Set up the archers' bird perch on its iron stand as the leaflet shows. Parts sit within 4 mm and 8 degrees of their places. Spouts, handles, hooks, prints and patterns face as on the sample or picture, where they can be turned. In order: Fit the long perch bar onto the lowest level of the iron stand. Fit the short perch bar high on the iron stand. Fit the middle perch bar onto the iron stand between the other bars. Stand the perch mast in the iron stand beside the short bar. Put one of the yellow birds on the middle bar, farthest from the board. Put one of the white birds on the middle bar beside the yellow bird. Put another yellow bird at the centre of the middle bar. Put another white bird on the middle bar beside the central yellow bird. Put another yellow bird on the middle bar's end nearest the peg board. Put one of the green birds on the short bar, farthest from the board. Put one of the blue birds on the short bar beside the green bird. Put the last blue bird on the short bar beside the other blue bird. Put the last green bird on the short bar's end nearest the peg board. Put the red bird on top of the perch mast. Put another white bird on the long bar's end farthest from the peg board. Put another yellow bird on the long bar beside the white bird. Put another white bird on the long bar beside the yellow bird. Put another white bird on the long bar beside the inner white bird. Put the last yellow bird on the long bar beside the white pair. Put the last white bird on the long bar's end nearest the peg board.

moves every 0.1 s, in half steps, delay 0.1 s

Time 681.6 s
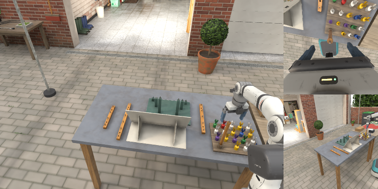C539 R631716451500600499599500513110e624634361

hold
R500482500
R500456500
R500436500
R500432498
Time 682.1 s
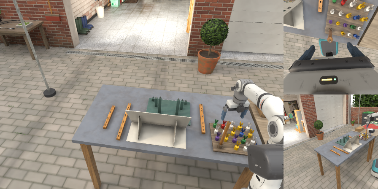C539 R631707451500600499599500513110e624633359

R500448500
R500474500
hold
hold
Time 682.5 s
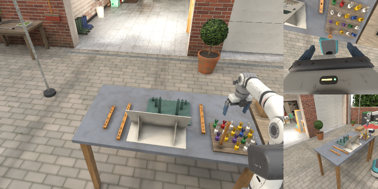C539 R631702451500600499599500513110e624633358

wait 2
B500500505
B500500513
B500500524
B500500537
R498500500 B500500549
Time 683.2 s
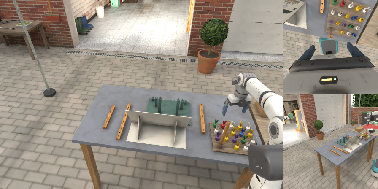C539 R627702451500600499599500516110e623633358

B500501560
R498500500 B500501571
R498500500 B500501580
B501502589
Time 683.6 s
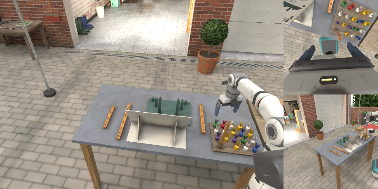C539 R614702450500600499596500526110e620633358

B501503600
R496500500 B501503607
B500503613
R500498498500498500500 B501505618
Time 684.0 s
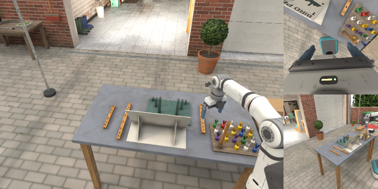C539 R588702445500600499588500547110e614633357

B501506620
B500506623
B501509621
B503511618
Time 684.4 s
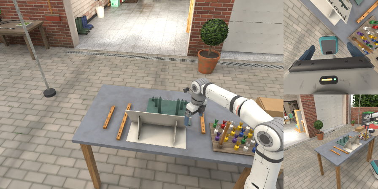C539 R563702434500600499575500566110e607633353

B500508615
B503512611
B504515598
B500509586
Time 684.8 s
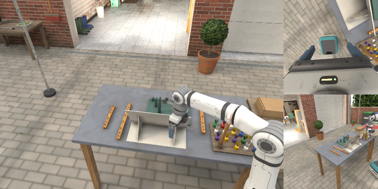C539 R534702413501600500554500584110e601633349

R520494507 B500512583
B501516574
B497512568
B498514566
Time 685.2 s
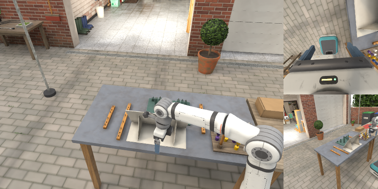C539 R519703396501600500536500593110e597633345

B498517555
B496515549
B495516542
R502500500500502500500 B496518532
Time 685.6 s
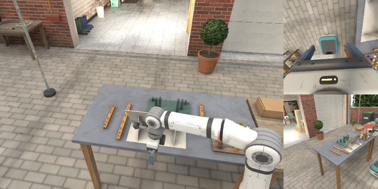C539 R513702384501600500525500597110e595633342

B496518524
R502500504 B498518517
B501518510
R498500500 B504518506
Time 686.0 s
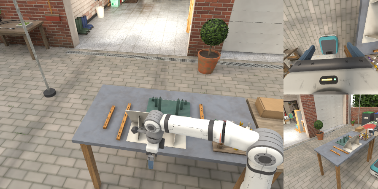C539 R511702379501600500522500598110e595633341

B508518501
B511518496
B515518490
B518518485
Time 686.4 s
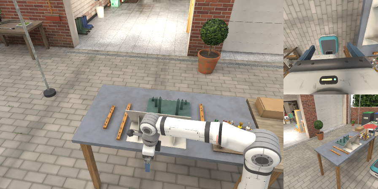C539 R504702376501600500519500598110e590633341

R500500502 B521517483
B524517482
B527517482
B531516482
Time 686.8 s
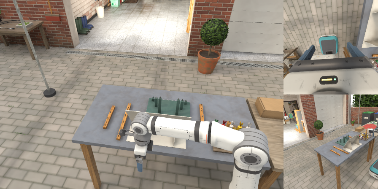C539 R495702378501600500518500598110e580633343

B534516482
B536515482
B539515482
B542514482
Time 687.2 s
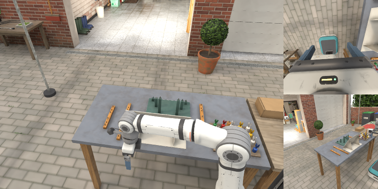C539 R481702381501600500518500598110e566633346

B544514481
B546513481
B549512481
B551512481
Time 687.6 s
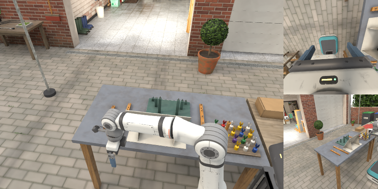C539 R465702383501600500518500598110e548633349

B552511481
B554510481
B556509481
B558509481
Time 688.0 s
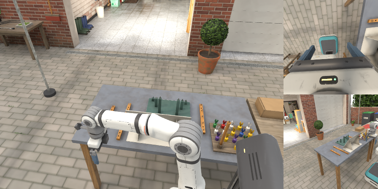C539 R444702387501600500518500598110e527633353

B559508481
B560507481
B561506480
B561505480
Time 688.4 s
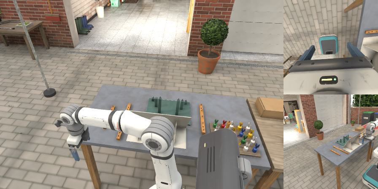C539 R421702392501600500518500598110e503633358

B562504480
B563504480
R500500502 B563503480
B563502480
